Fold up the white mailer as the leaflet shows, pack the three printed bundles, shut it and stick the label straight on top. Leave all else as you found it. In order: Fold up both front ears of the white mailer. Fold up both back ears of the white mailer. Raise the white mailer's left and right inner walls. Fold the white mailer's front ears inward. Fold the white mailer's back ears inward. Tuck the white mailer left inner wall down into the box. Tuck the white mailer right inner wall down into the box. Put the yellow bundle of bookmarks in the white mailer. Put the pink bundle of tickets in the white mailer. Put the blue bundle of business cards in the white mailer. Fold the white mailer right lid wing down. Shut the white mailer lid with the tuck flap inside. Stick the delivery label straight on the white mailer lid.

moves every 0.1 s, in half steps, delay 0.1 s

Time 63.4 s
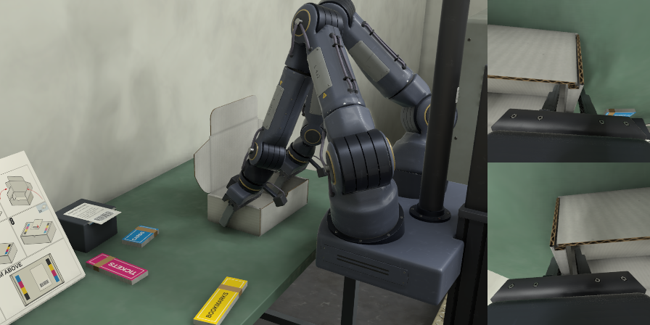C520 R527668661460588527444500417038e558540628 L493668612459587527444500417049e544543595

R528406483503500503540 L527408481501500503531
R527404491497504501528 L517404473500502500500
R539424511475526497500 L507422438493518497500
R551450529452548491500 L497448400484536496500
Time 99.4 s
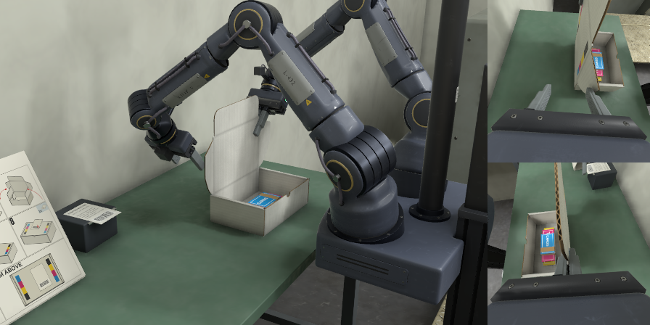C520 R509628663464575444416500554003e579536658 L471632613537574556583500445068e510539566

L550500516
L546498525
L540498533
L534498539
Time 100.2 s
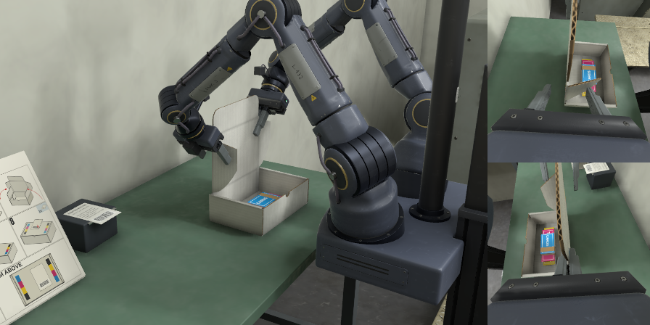C520 R509628663464575444416500555003e579536658 L486632626537574556583500444068e518536570

L503498508
hold
hold
L501498498500500500460
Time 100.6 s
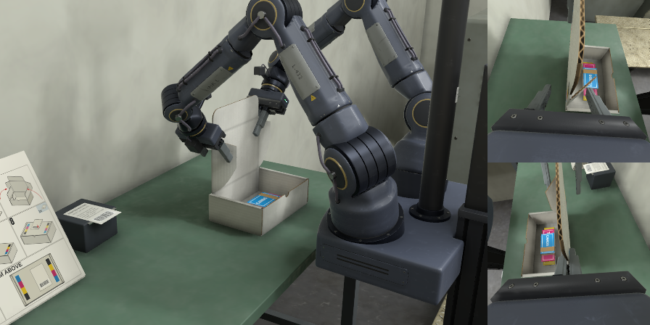C520 R509628663464575444416500555003e579535658 L486632628537574555583500444068e518536571

L501498498500500500460
L501500498500498500460
L501500498500498500460
L500498500500500500460
L500498500500500500462
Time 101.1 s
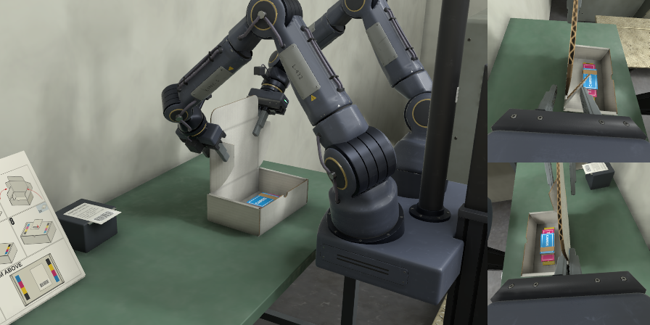C520 R509628663463575445417500556003e579535658 L486632628537574555583500444031e518536571

hold
hold
hold
hold
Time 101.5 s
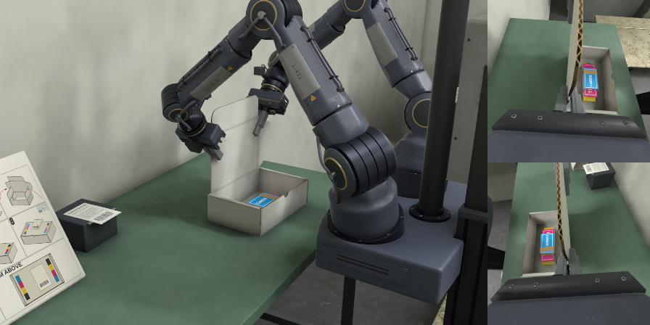C520 R509628663463575444416500555003e579535658 L486632628538574555583499444007e518536571

hold
hold
R503498499500500500527
hold
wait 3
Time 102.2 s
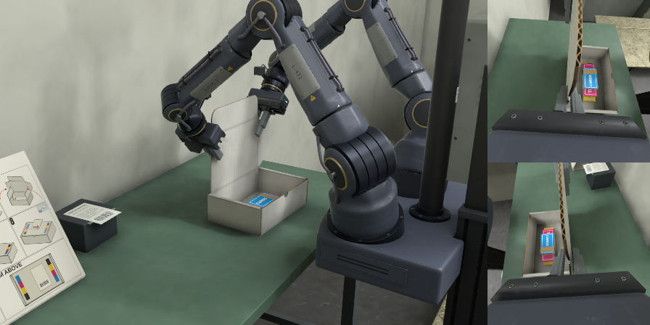C520 R509628663463575444416500555030e579535658 L486632628538574555583499444006e518536571

hold
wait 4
R509500510
R526502536
R543504560
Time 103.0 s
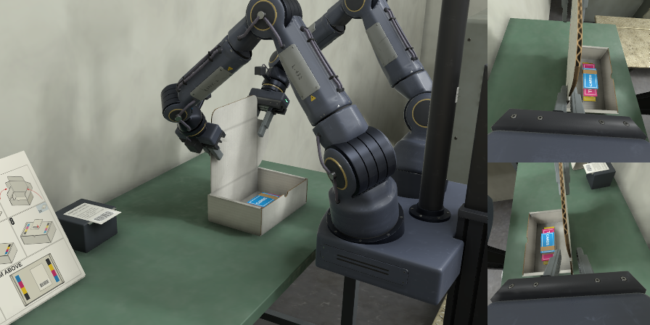C520 R511629667463575444416500555030e580536659 L486632628538574555583499444006e518536571

R551504568
R550504559
R545504538
R537504510
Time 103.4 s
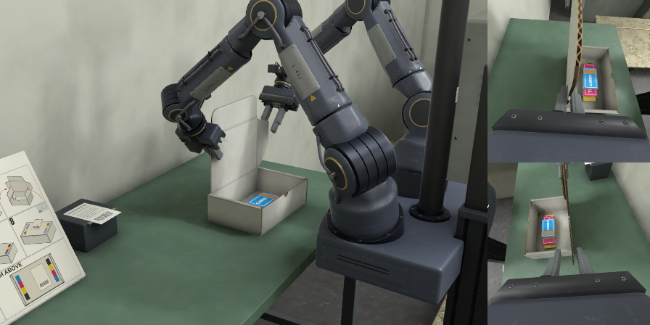C520 R521630679463574444416500555030e583537664 L486632628538574555583499444006e518536571

R529502492
R526500484
R525498480
R525498471
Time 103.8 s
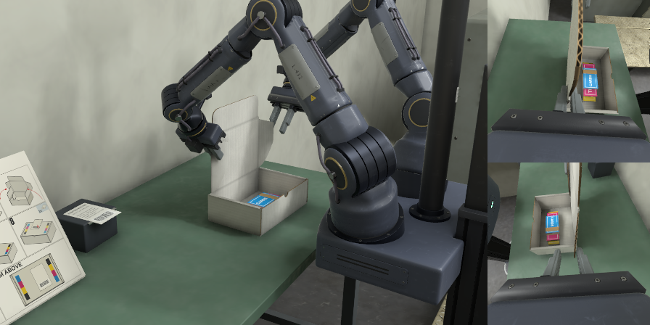C520 R527630677463575445417500555030e587535664 L486632628538574555582500443007e518536571

R522498461
R515498452498500499500 L499498497503494503500
R508500443 L504500495506494507500
R503504439 L509500493509496514500
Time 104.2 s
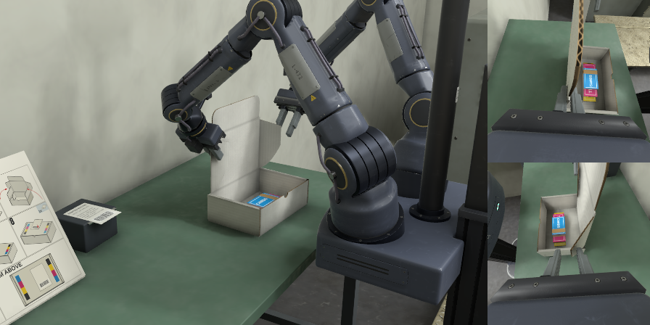C520 R530630668463574444417500556030e591531660 L486632627536574556583502444007e518535570

R504510441 L519502490515498521500
R510518448 L526504484522498530500
R521524459 L533508481527498539500
R527530470 L535512477530498544500e503476439
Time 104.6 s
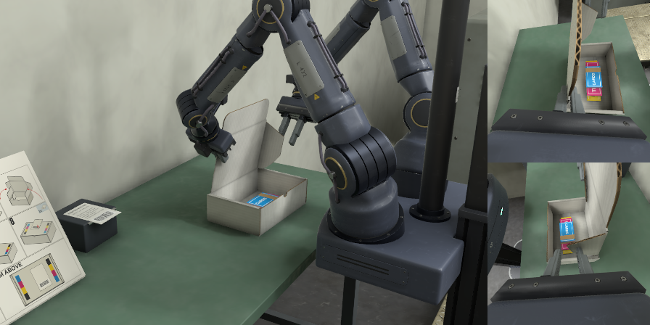C520 R532634657463574444417500555030e592530658 L491633624520571567580528446007e521529560

R528534479 L535516477530500542500e490490451
R526534483 L532518478527500539500e485502479
R524536484 L531522482527502539500e480514512
R521538485 L528524483527502541500
